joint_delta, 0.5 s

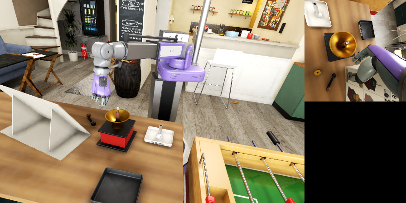R joints 47 95 212 4 -85 -67, 523 -520 221, -42 -27 -87, 85 23 -48, 36, tips 15 21 122, 24 72 123, 6 71 123, -8 32 78, -19 33 71. Torso joints 709. Base. Camera 1230 -431 612, -86 19 -48, 16 98 10

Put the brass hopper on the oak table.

R392483590409375779489t500510497i500495499m500495498r500499498l501500499 B500500500
